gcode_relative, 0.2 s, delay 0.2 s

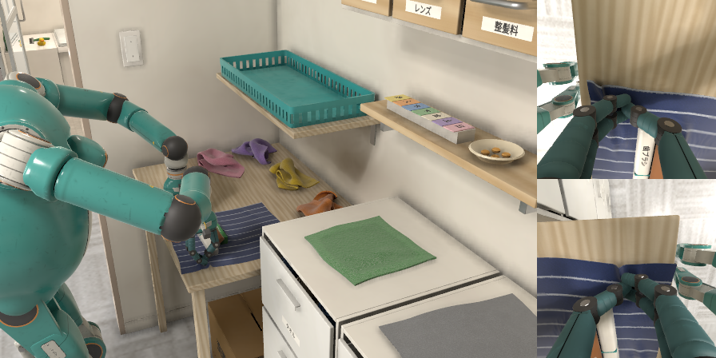R 398 -115 16, 1 -1 -100, -100 0 -1, 0, tips 0 -2 145, 12 1 146, -12 2 146. L 399 121 16, -1 0 -100, 100 1 -1, 0, tips 0 2 143, 12 -3 145, -12 -2 145. Base. Camera 87 -1371 868, 34 84 -43, 92 -39 -3

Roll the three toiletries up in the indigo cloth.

T1 G91 G1 X-6.8 Y-0.2 Z0.0
T2 G91 G1 X-9.6 Y0.3 Z0.0
